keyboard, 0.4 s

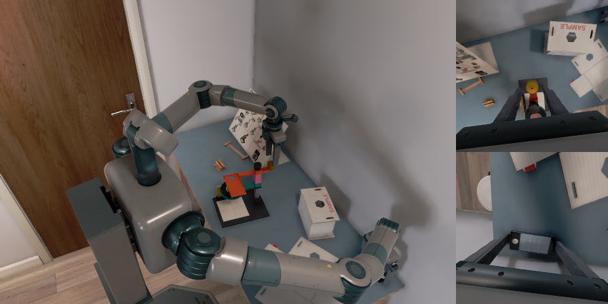R 564 1300 766, 10 99 4, -37 0 93, 128. L 170 1036 1130, 2 100 1, 33 1 -94, 57. Base. Camera 1317, -1 66 75, 100 2 0

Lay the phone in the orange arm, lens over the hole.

R> x16
